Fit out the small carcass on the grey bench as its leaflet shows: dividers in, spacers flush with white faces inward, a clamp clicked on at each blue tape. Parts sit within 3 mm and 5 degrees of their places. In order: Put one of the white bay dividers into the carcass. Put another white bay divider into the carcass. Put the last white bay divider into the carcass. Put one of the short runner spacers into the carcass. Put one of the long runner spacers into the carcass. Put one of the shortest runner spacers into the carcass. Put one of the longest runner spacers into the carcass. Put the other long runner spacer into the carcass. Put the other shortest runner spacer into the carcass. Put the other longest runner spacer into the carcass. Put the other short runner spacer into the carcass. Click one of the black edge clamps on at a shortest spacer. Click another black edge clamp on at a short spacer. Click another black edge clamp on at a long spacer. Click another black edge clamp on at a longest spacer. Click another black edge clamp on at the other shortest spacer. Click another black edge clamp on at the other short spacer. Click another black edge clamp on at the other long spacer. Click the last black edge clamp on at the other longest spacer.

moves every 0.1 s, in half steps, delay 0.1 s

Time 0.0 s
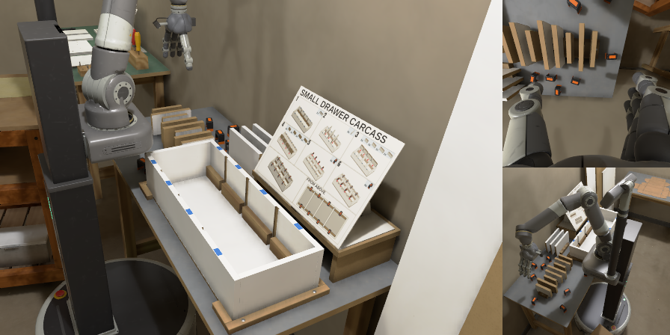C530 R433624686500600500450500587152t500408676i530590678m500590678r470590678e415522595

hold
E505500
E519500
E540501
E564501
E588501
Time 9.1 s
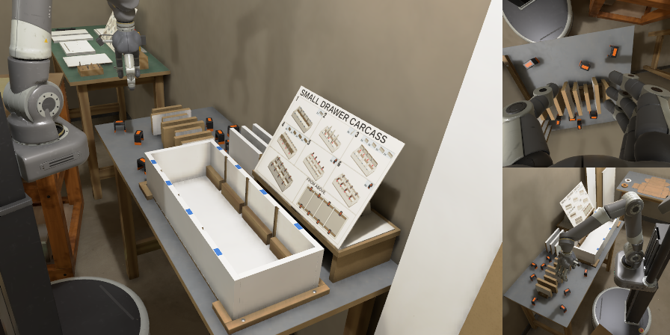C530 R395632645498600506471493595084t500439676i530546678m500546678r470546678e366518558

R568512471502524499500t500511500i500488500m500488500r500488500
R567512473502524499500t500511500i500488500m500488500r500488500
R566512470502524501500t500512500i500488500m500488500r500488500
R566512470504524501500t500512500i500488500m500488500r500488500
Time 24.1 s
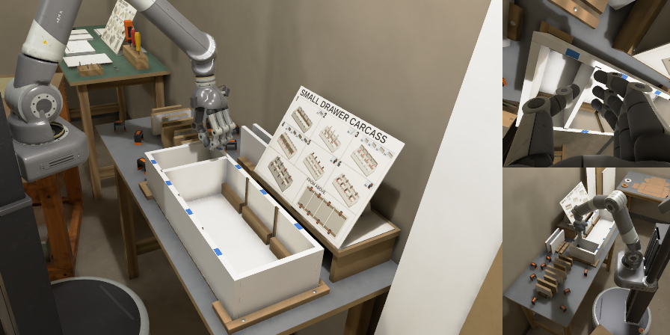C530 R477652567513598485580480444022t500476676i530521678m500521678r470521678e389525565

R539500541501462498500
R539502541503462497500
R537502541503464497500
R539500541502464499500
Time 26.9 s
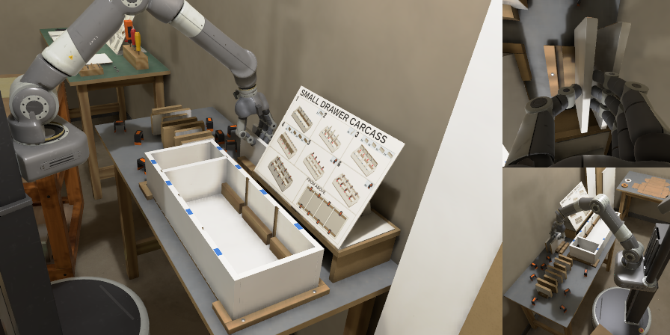C530 R512667604521597512584476549013t500480676i530516679m500517678r470516679e420545566

R500504500t500504498i500497498m500498498r500497498
Rt500512495i500493497m500495497r500493497
R500504500t500520491i500489496m500492496r500490496
Rt500521491i500489496m500490496r500490496
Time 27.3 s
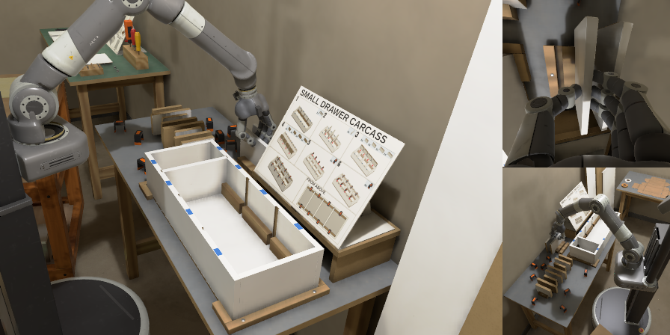C530 R512667604521597512584476549010t500481675i530515678m500515678r470515678e420546566

hold
Rr500489496
R500496500
R500474500
R500446500
R500416500
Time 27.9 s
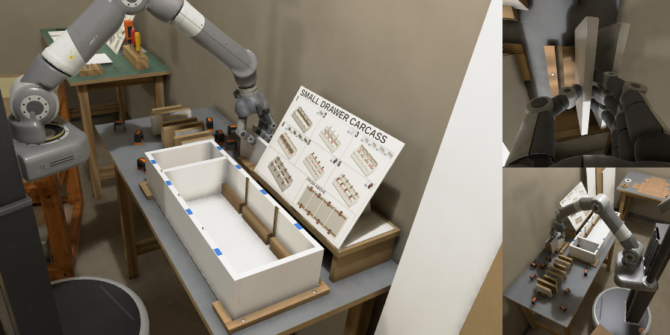C530 R512664604521597512584476549010t500482675i530515678m500515678r470515678e420545566

R500398500
R499392498500502500500
R495394495500504500500
R483404485500512500500
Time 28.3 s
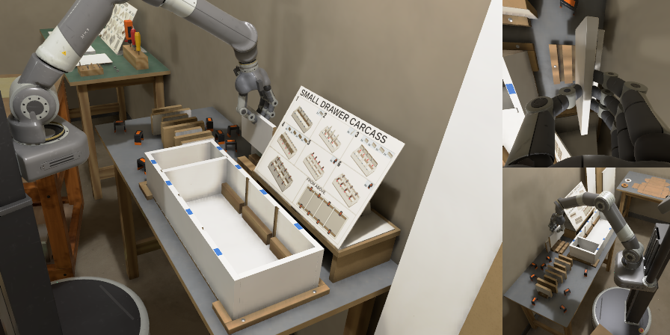C530 R511642604521597512584475548010t500482675i530515678m500515678r470515678e412538564

R472418474499522502500
R461446461499528502500
R454472455499534502500
R453488452499536502500
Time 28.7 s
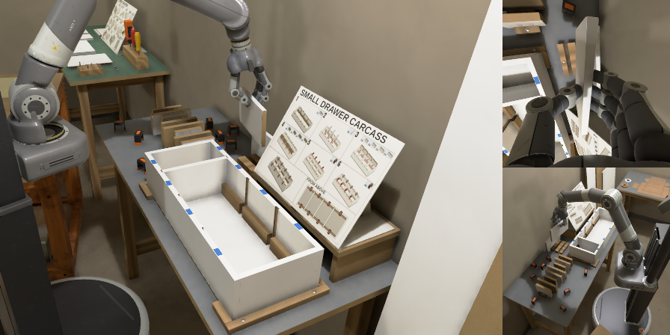C530 R504628597523597509592476532010t500482675i530515678m500515678r470515678e402530560

R453494452499536502500
R456496449497536503500
R460496448497536503500
R465496445499536502500
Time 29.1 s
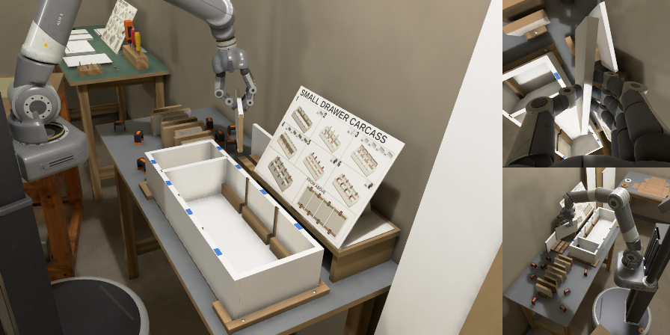C530 R494627586523597501597477505010t500482675i530515678m500515678r470514678e391524557

R468498442499536502500
R471498438499536502500
R475500437499534502500
R479500432499534502500
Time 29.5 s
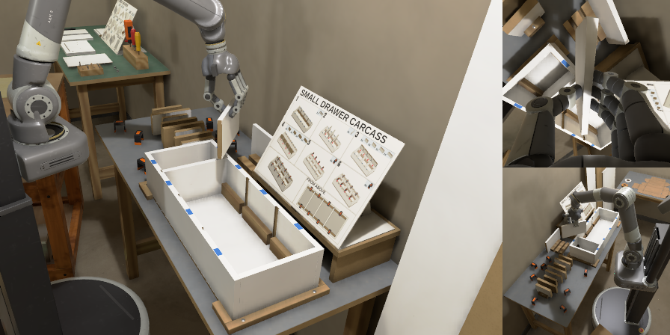C530 R487627572522597496595478478010t500482675i530515678m500515678r470514678e385521553

R484500429499536502500
R489498427499536502500
R491500425499536504500
R494502424501536502500
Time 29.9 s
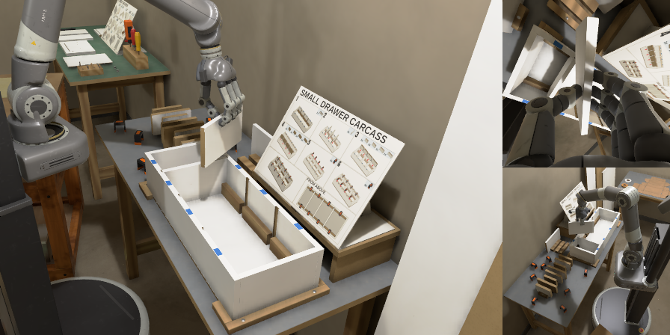C530 R484627556519598490586479453010t500482675i530515678m500515678r470514678e381520550

R496502420500536500500
R497502418499534502500
R496504420499534502500
R498508421500536500500
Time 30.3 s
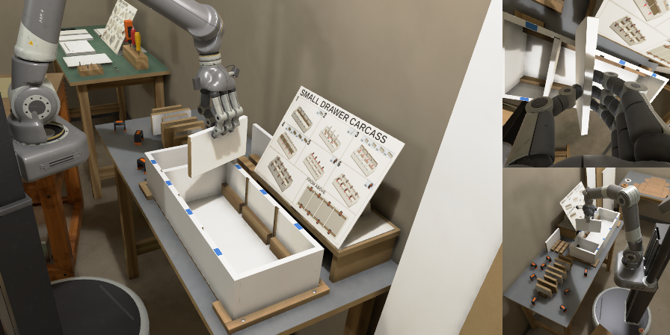C530 R483628538514598486570480431010t500482675i530515678m500515678r470514678e383520548

R498508423500534500500
R498504437499528502500
R497502456499520502500
R497502479500510500500
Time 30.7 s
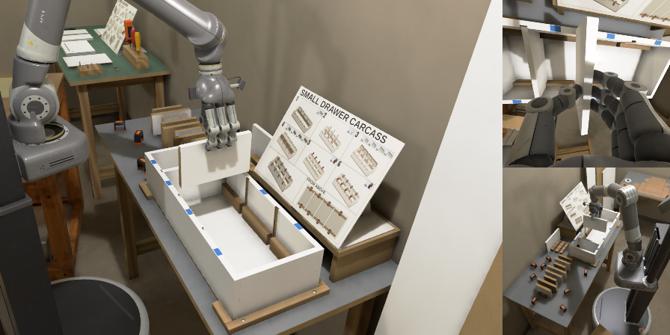C530 R483630523510598484552481416010t500482675i530515678m500515678r470514678e386521547

R498500493
hold
R500498500
hold
hold
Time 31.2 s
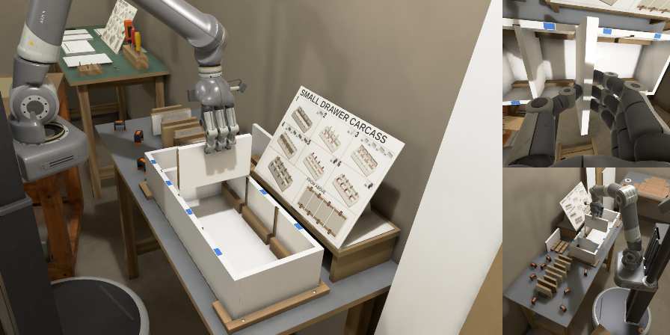C530 R482630521509598484549481415010t500482675i530515678m500515678r470514678e387521547

hold
R498508501499500498500
R498520501497500495500
R498518501
R498512499501500498500
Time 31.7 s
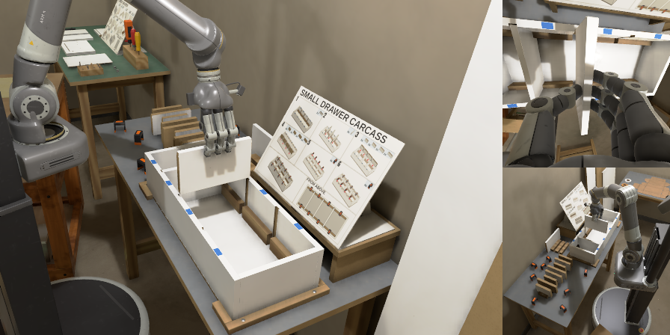C530 R482633521511598482549479415010t500482675i530515678m500515678r470514678e387521547

R499510498
R496510499
R499512502498498501500
R503514503497498503500
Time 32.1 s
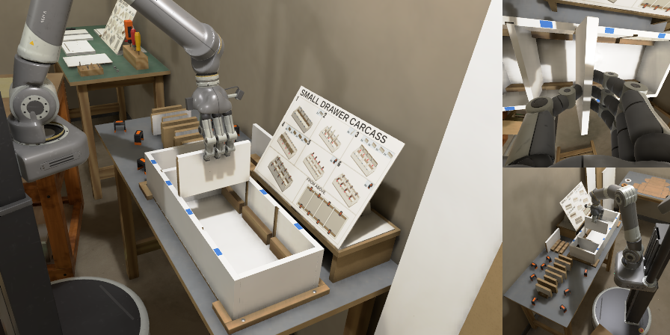C530 R482636521512598483549479415010t500482675i530515678m500515678r470514678e388521547

R504508501
hold
hold
hold
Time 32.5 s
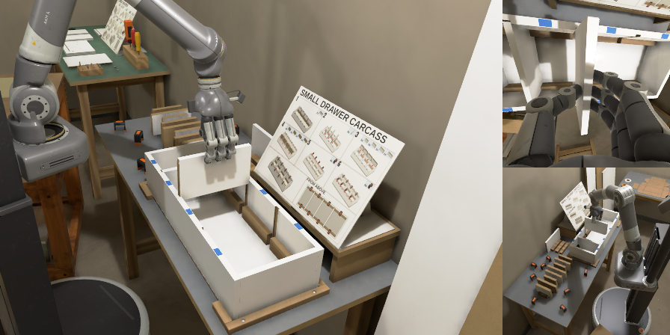C530 R482638521510598482550479416010t500482675i530515678m500515678r470514678e390522548

R500520500
R500542500
R500558500
R499566502
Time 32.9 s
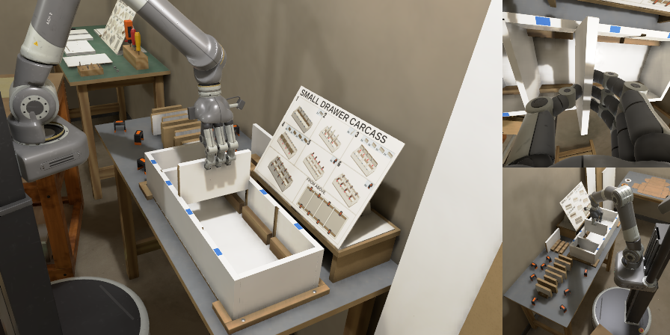C530 R482644521510598482550479416010t500482675i530515678m500515678r470514678e392523549

R498570501
R498570499
R501558498
R500544500
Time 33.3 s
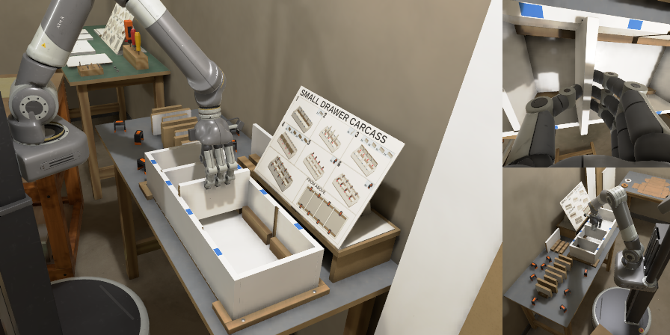C530 R482658521510598482550479416010t500482675i530515678m500515678r470514678e401528552

R498532499
R499526498t500515494i500491497m500493497r500493497
Rt500505498i500497499m500497499r500497499
Rt500499500i500501500m500501500r500501500
